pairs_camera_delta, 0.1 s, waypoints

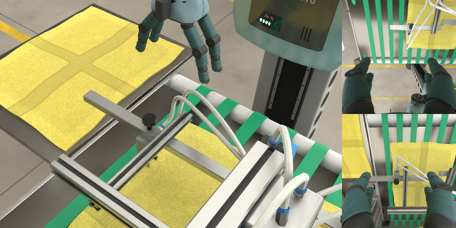R 12 -100 707, -3 71 71, 80 44 -41, 112, tips 19 -66 131, 19 66 131, -19 66 131, -19 -66 131. L 383 -26 511, -3 71 70, -80 -44 41, 112, tips 19 66 131, 19 -66 131, -19 -66 131, -19 66 131. Camera 699, 3 -71 -70

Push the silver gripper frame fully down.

noop
